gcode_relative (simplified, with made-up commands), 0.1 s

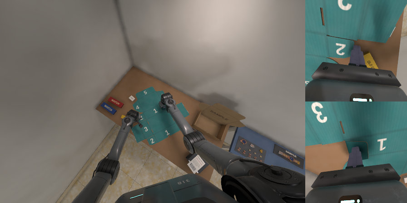R 492 -188 38, 0 0 -100, -23 97 0, 0. L 426 86 12, 0 1 -100, -23 97 1, 0. Base. Camera 214 -13 969, 35 -9 -93, -24 -97 0

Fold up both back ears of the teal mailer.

T1 G91 G1 X-0.5 Y2.1 Z-6.8 A0.0 B0.0 C0.0 S0.4
